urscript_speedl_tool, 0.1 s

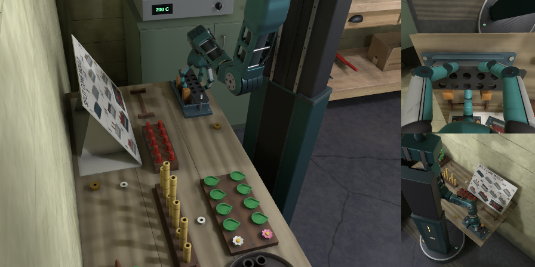R 39 854 1321, -3 100 2, -23 1 -97, 58, tips 0 -31 151, 26 15 151, -44 25 152. Base. Camera 1741, 4 64 77, 100 -6 0

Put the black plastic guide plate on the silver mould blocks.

speedl(in_tool([0.000, 0.000, 0.000, 0.00, 0.00, 0.00]), a=5)
rq_move(150)
set_thumb([0.000, 0.000, 0.000])
set_index([0.000, 0.000, 0.000])
set_middle([-0.013, 0.004, -0.003])
set_base([0.000, 0.000, 0.00])
